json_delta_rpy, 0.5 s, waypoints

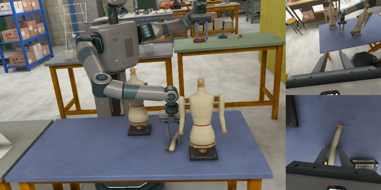R 699 -142 14, 0 0 -100, 80 60 0, 44. L 439 405 431, 44 -50 -74, -75 -66 0, 49. Base. Camera 1615 -989 759, -75 56 -36, 62 77 -10

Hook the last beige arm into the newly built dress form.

{"right": {"position": {"x": 0.0, "y": 0.2, "z": 4.9}, "grip": 0.00}, "base": {"forward": 0.1, "left": 0.2, "turn_left": 0.0}}
